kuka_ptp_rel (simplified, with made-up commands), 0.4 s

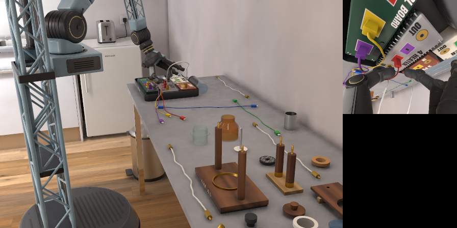R joints -34 44 -3 124 -74 30 82, 587 153 83, 31 -41 -86, 91 38 15, 20, tips 0 -23 158, 30 125 157, 0 20 160, -30 125 157. Torso joints 569. Base. Camera -250 -1659 599, 41 85 -33, 90 -44 -3

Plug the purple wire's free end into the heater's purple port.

PTP_REL {A1 -0.14, A2 -3.30, A3 3.42, A4 -0.07, A5 6.32, A6 3.22, A7 -4.81}
GRIP(20.0)
